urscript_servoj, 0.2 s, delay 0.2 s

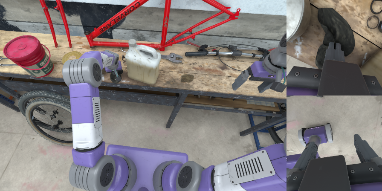R joints 19 7 5 87 -20 81 -12, 390 -376 290, 0 0 -100, 0 -100 0, 92. L joints -3 50 -15 83 -27 28 34, 613 259 18, 33 12 -94, 34 -94 0, 4. Torso joints 218. Camera 35 7 779, 48 5 -87, 11 -99 0
servoj([0.3379, 0.1186, 0.0894, 1.5246, -0.3530, 1.4202, -0.2121]) # right
rq_move(6) # right
servoj([-0.0557, 0.8780, -0.2698, 1.4426, -0.4684, 0.4857, 0.5876]) # left
rq_move(245) # left
set_torso([0.218])

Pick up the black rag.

servoj([0.3388, 0.1164, 0.0889, 1.5264, -0.3523, 1.4196, -0.2135]) # right
servoj([-0.0737, 0.8165, -0.2629, 1.4531, -0.4607, 0.5435, 0.5734]) # left
rq_move(255) # left
